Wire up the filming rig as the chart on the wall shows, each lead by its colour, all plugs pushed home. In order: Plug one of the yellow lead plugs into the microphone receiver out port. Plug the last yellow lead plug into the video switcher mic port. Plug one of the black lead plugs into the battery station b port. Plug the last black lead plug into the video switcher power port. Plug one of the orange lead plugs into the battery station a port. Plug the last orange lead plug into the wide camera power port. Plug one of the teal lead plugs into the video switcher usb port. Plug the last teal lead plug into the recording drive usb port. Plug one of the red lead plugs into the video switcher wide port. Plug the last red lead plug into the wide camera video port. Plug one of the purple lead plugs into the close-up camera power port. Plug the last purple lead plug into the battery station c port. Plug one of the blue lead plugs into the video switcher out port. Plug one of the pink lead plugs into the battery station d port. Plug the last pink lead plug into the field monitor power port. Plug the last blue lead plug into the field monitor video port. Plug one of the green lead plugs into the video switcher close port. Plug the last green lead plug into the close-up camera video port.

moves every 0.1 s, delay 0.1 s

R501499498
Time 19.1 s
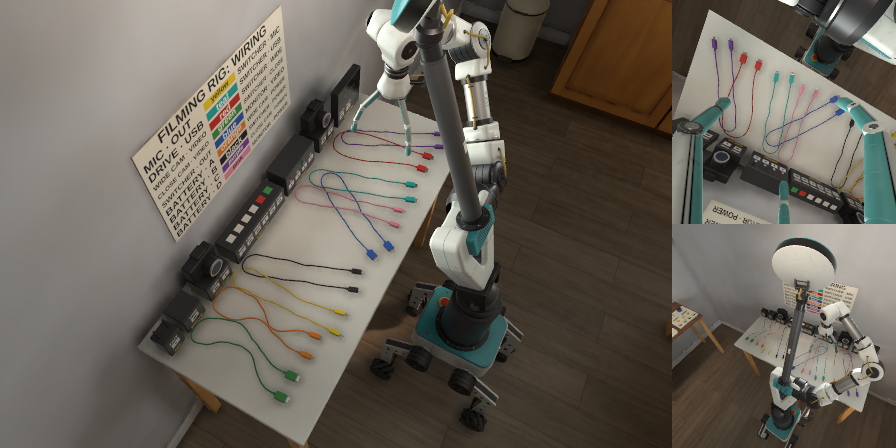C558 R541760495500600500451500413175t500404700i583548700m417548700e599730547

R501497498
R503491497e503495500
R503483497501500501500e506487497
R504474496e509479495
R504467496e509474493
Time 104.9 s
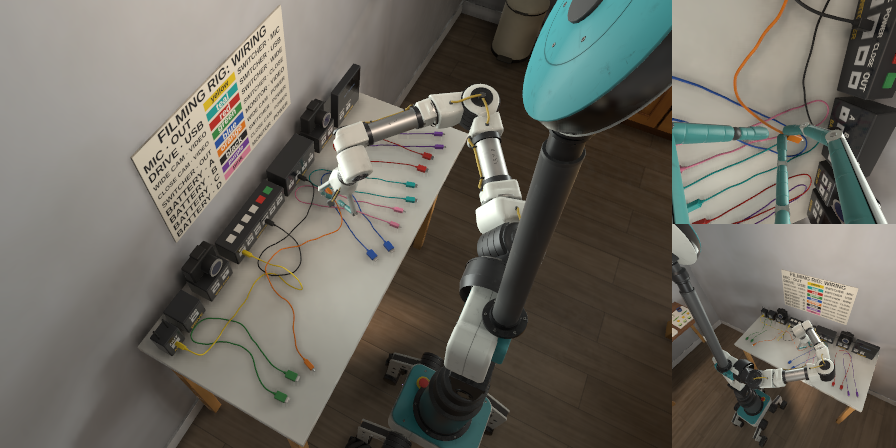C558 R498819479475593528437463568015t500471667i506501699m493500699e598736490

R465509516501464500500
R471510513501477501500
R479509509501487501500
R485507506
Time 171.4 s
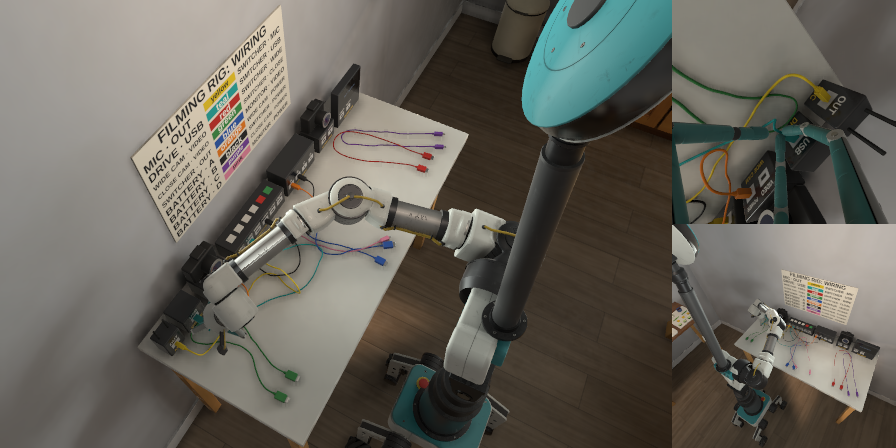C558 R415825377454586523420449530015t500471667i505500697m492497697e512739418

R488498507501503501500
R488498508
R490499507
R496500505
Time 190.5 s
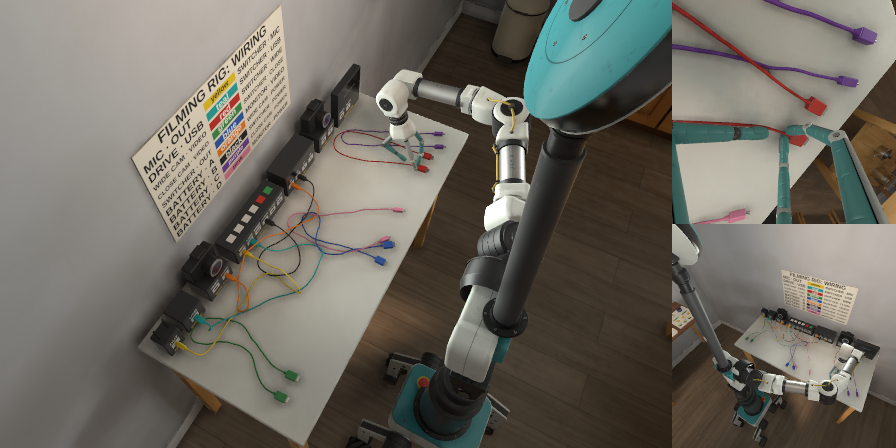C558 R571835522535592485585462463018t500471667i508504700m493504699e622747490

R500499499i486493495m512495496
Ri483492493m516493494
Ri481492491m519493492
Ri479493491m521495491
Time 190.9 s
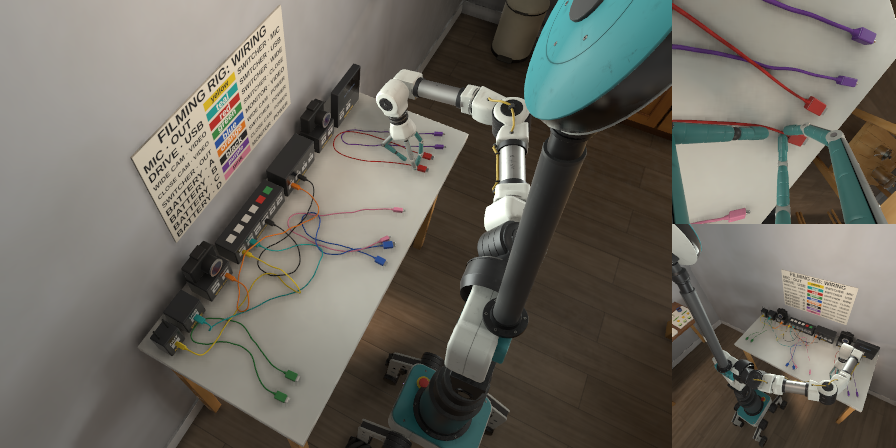C558 R571834522535592485585462463015t500471667i506501699m493501699e622747490

Ri478496491m523497491
Ri476498491m525500491
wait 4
R501498498
R501497498
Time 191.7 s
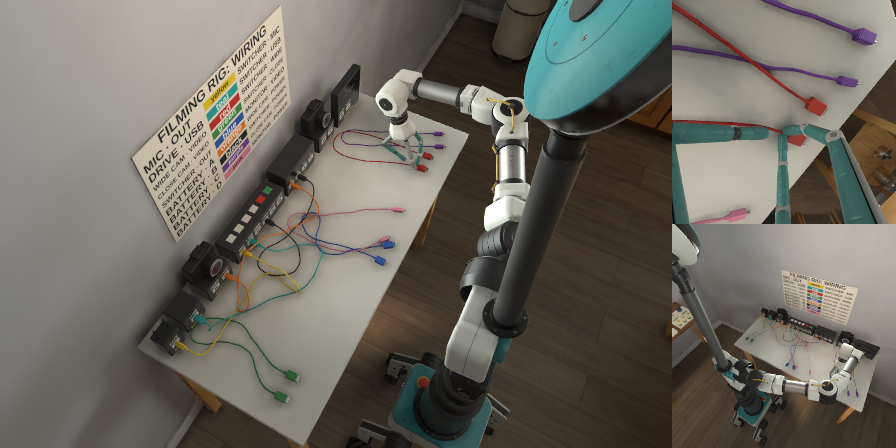C558 R571834522535592485585462463015t500471667i506501699m494501699e622747490

R501494498
R501489498501498500500
R501483498501495500500
R502476496501487500500
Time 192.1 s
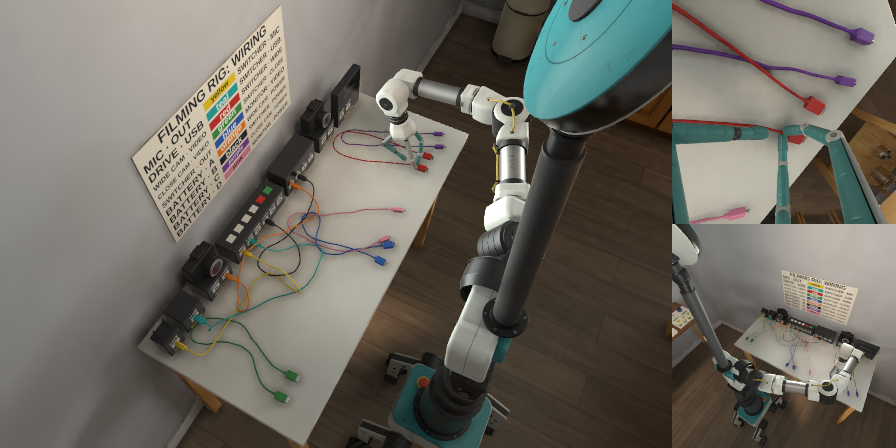C558 R571833522535592485585462463015t500471667i506501699m494501699e623747490

R505472494500477500500
R507471492500463500500
R511472491500451499500
R514475492500442499500
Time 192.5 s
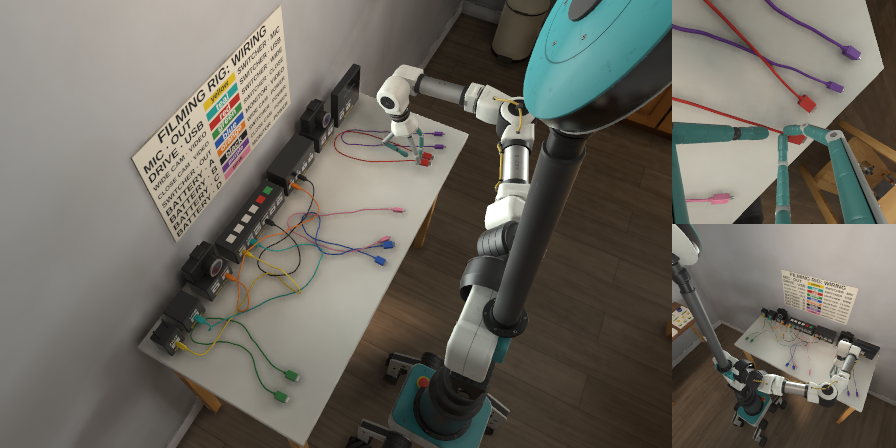C558 R573825522537593496592463488015t500471667i506502699m494501699e629746488

R516479493500437499500
R517484496500434499500
R517489498500433499500
R517493502500433499500
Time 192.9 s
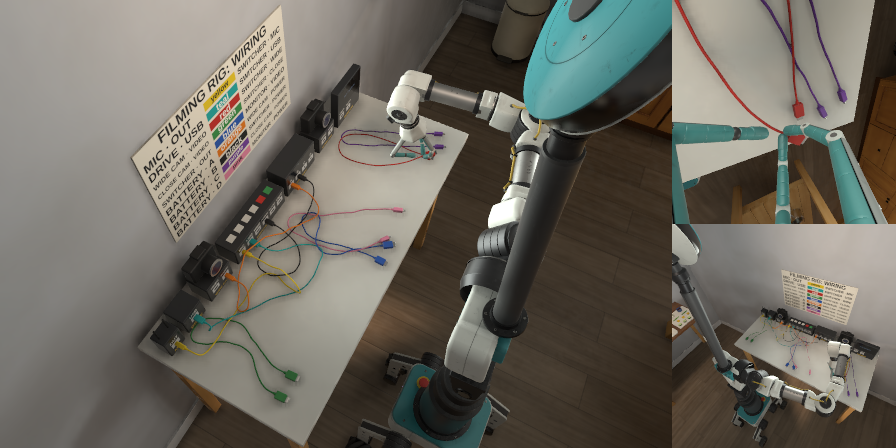C558 R577819522531593521578462550015t500471667i506502699m494501699e644754484

R516496505500433499500e555547467
R515497508500433499500
R512498510500433499500
R506498510501435499500e539536464
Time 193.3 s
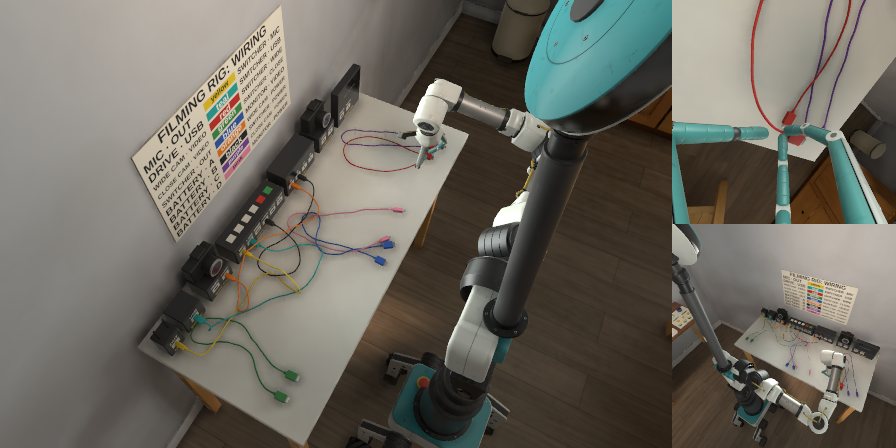C558 R581818525509593536524463590015t500471667i506502699m494501699e660768473

R498498508501439500500e529526471
R484498499501448500500e515516484
R470499489501458500500e503503497
R453499475501470500500e489493511
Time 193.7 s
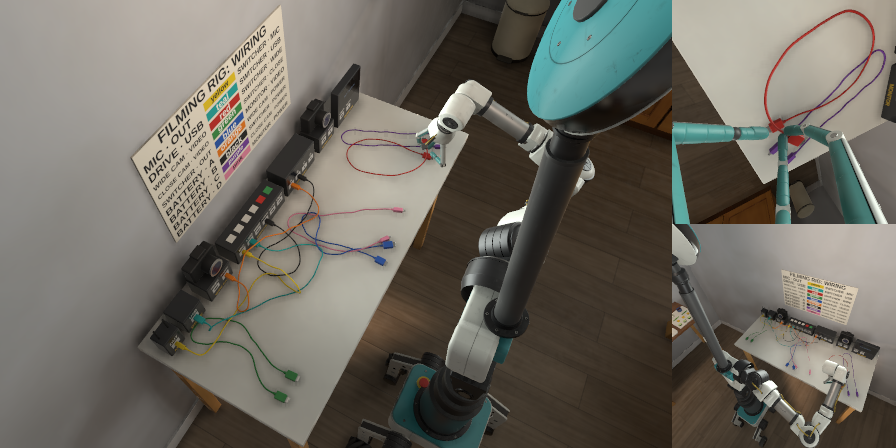C558 R579818527488593536470462588015t500471667i506503699m494501699e667774466

R440499464501479500500e480482521
R431498457500485500500e468472530
R428499454500488500500
R428500452500490501500
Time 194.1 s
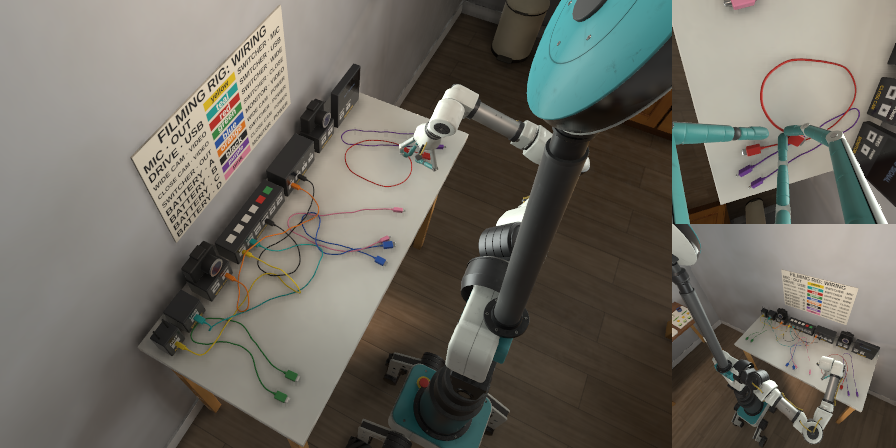C558 R559818516478592531445462574015t500471667i506503699m494501699e658766475

R429500450500490501500
R429499448499491501500
R429500447499490500500
R431500445499490500500
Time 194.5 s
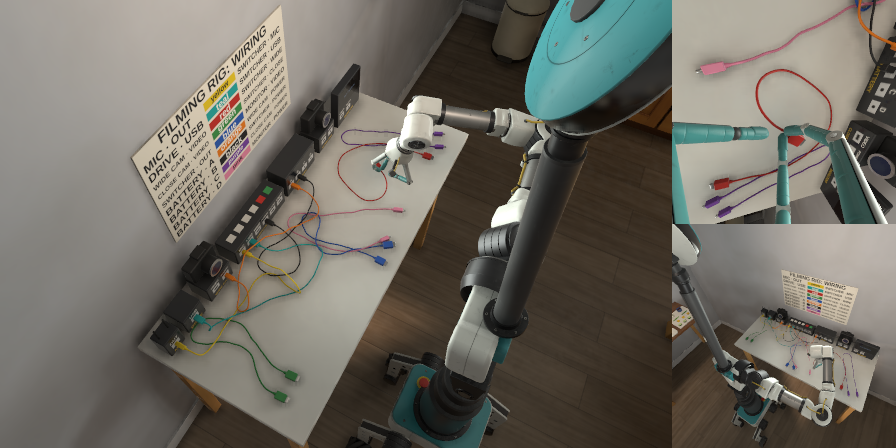C558 R535818501475592529438462568015t500471667i506503700m494501699e639751485

R433500443500490501500
R435499441500490501500e426459510
R437500439500490501500e424461505
R438499437499490501500e422464499
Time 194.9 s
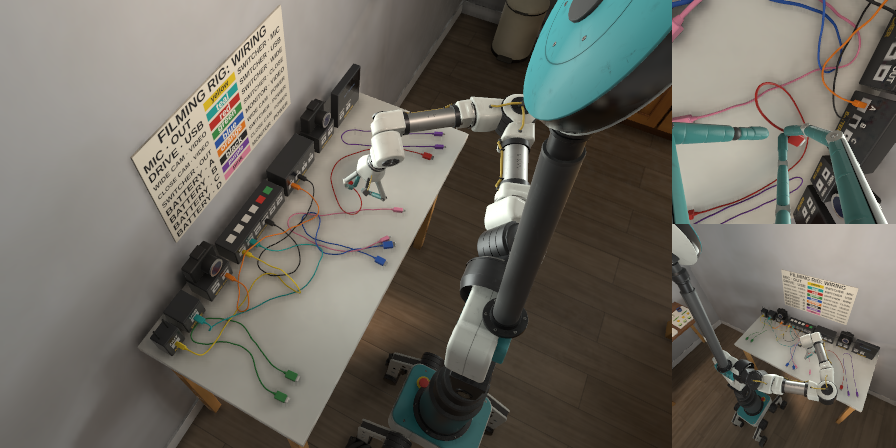C558 R513819483472592526431462561015t500471667i506503700m494501699e614738490

R440500435499491501500e421473494
R440500435499490500500e420479489
R440499435500490500500e420484484
R440500436500490501500e422488479
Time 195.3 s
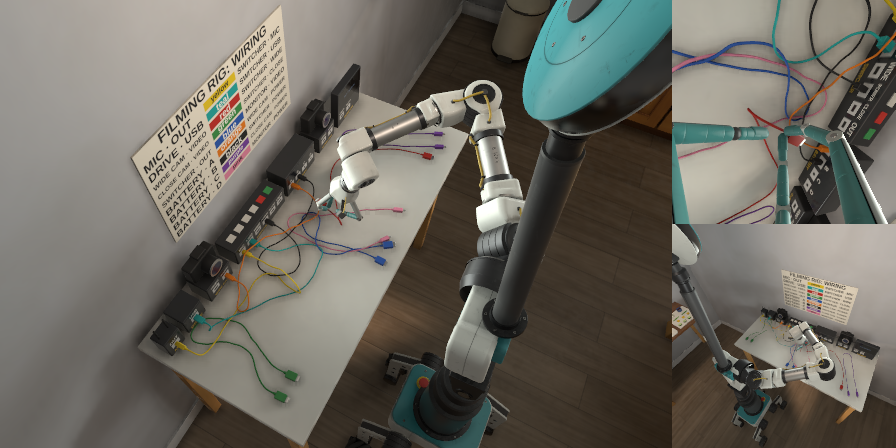C558 R493819463470593523425462554015t500471667i506503700m494501699e587729487

R442501438500491501500e429492477
R445503448499492501500e437496476
R450506460499493501500
R457508476500495501500
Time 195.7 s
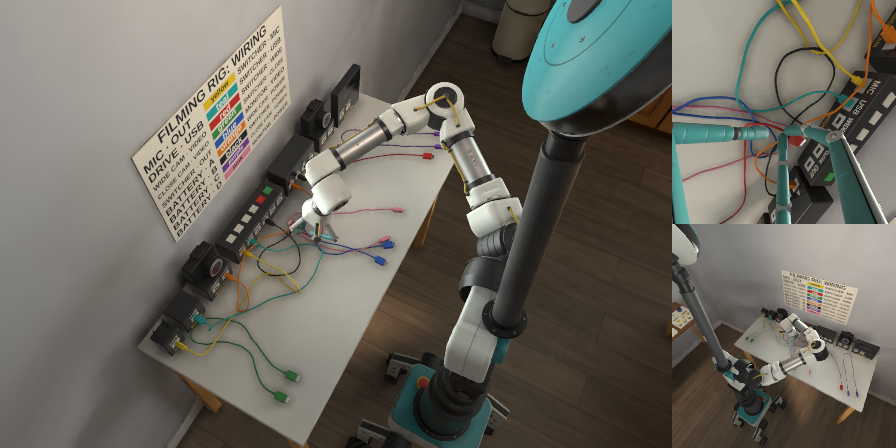C558 R477820446468593520420462547015t500471667i506503700m494501699e569726481

R466511488
R477510497500498501500
R485508501
hold
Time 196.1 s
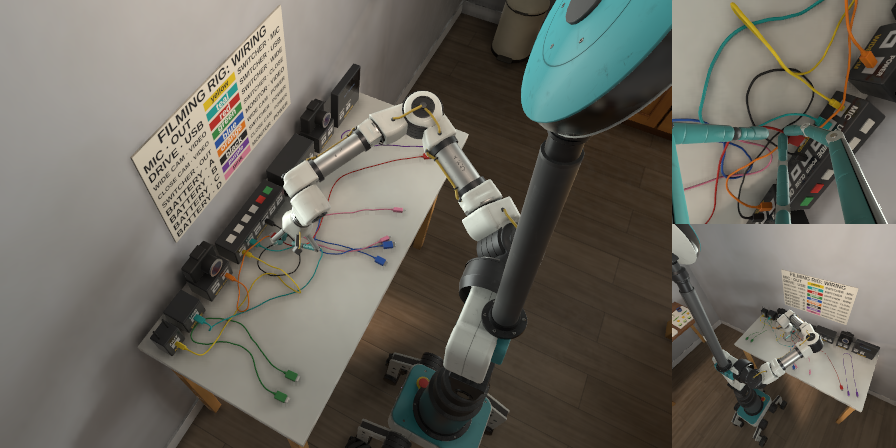C558 R464823440467593519418462544015t500471667i506503700m494501699e558728475

hold
hold
hold
R497500502500498500500
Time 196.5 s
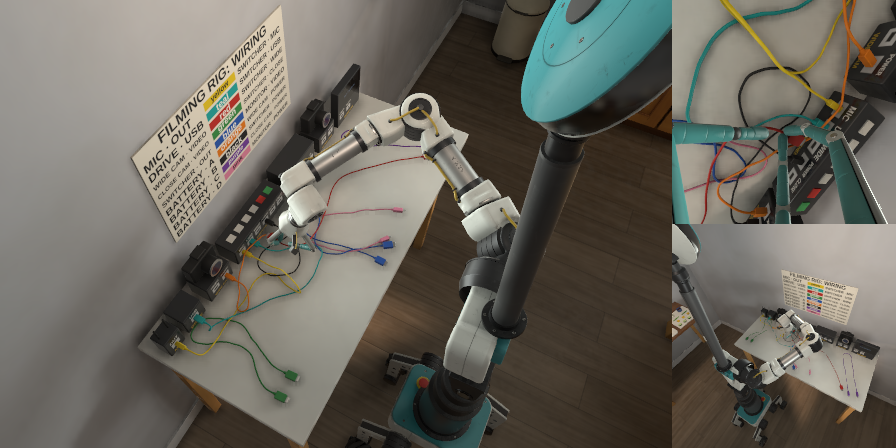C558 R462824441466592518418462543015t500471667i506503700m494501699e557729475

R494501505500496501500
R492501508500494501500
R491501509500493502500
R491500509500493502500
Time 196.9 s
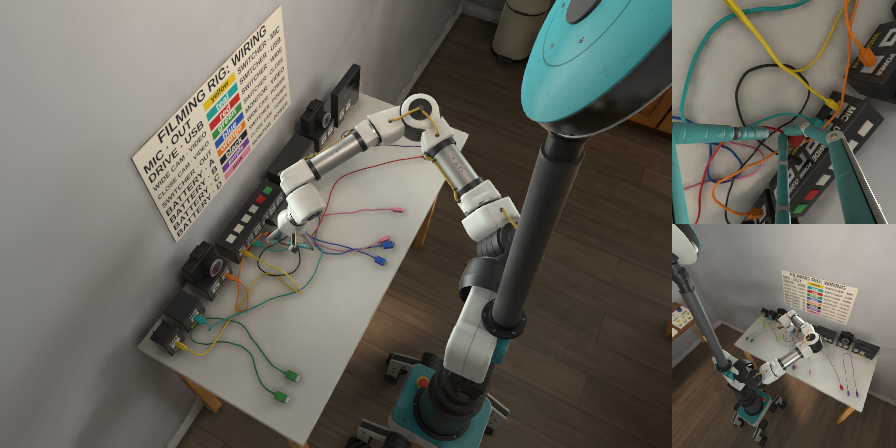C558 R460825442465592516417461540015t500471667i506503700m494501699e558731476

R491501509500493502500
R492501506
R494501504
R495500502
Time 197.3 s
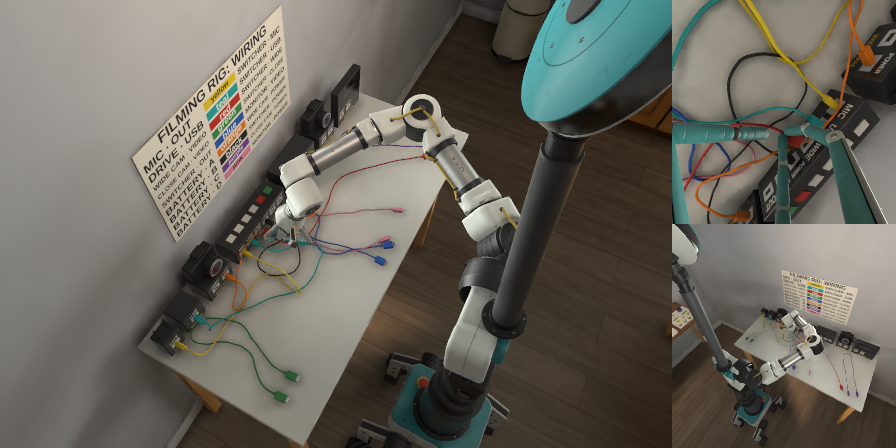C558 R457825445462592514415460534015t500471667i506503700m494501699e559733477

R497500501
R497500501
R497500501
R497500501
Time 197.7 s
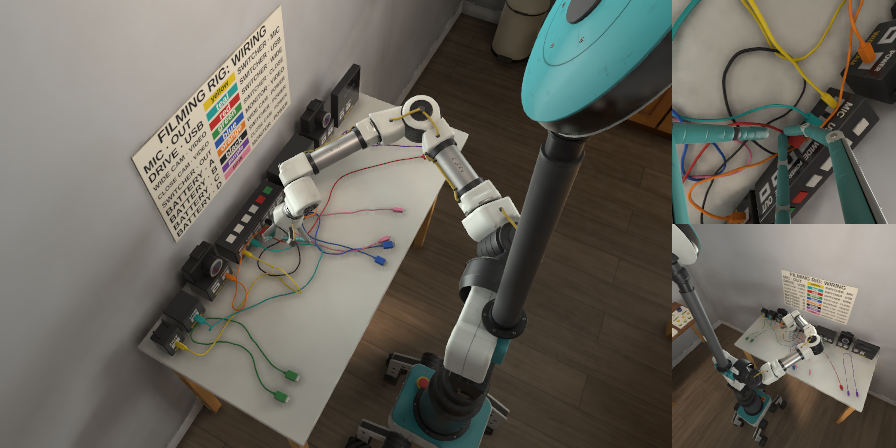C558 R456826446462592514415460534015t500471667i506503700m494501699e558733477

R497499501
R497498501
R496498501
hold
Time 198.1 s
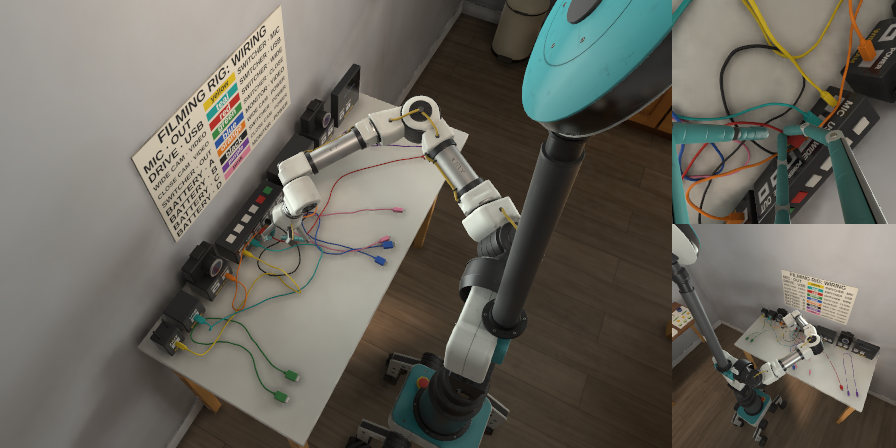C558 R456826447462592514415460534014t500471667i507501699m495499699e558733477

hold
hold
R499499499
R501499498
R504499496
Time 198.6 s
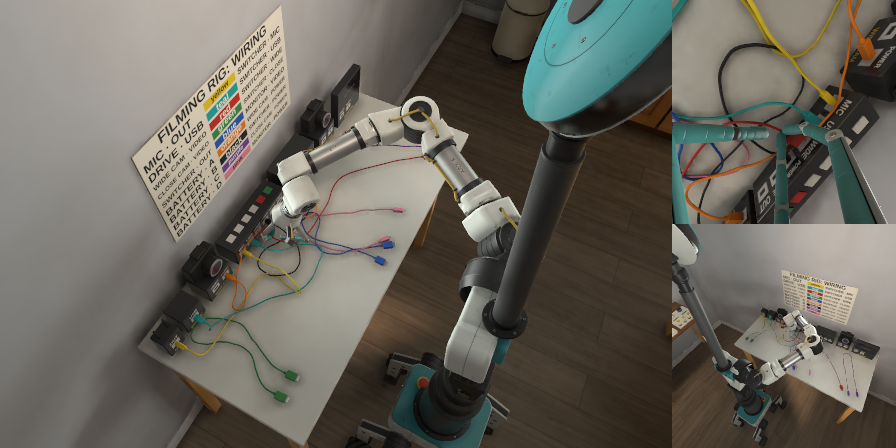C558 R455826447462592514415460534015t500471667i507500699m495498698e558733477

R506498495
R508499494
R509498495
R510498494
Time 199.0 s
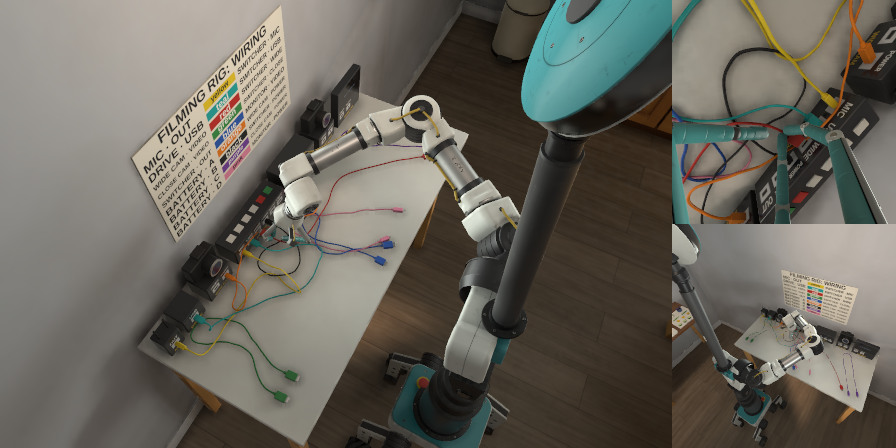C558 R457826445462591514415459534014t500471667i507502699m495500699e559733477

R510498494
R510497493
R509495493
R507494493
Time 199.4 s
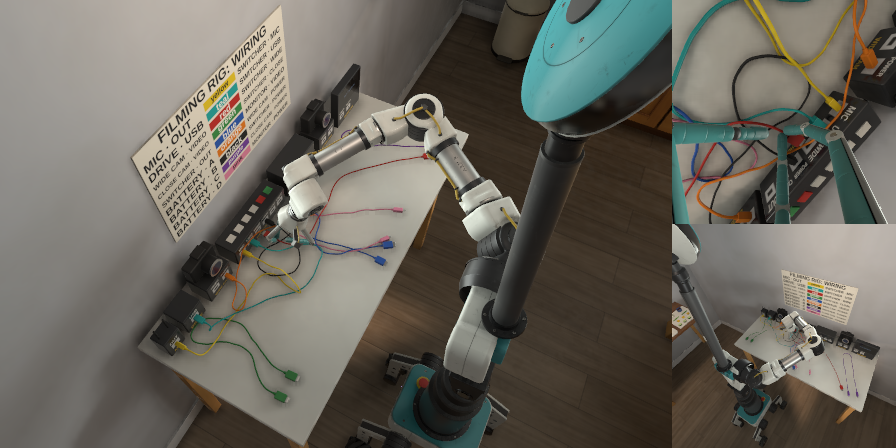C558 R460825444462591514415459534014t500471667i507502699m495500699e560732478

R505494494
hold
hold
R501498498
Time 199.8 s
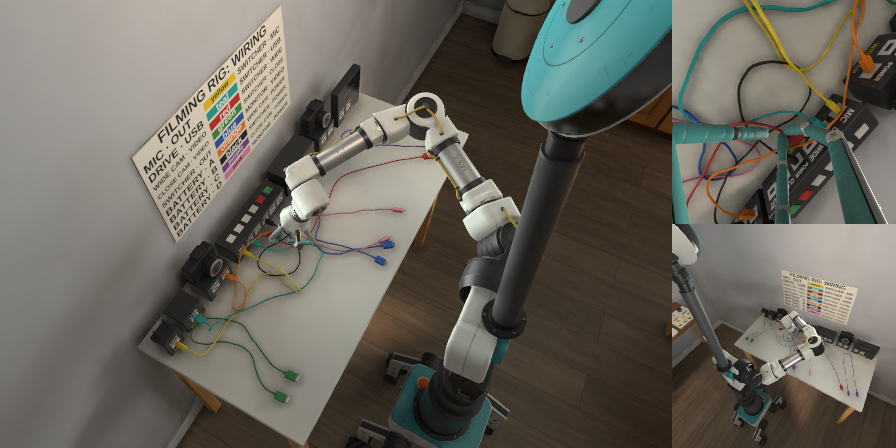C558 R461824443462591514415460534014t500471667i507502699m495500699e561731478

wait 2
R497499501500499500500
R493501504e499501500
R489502507500498501500
R489502507500498501500
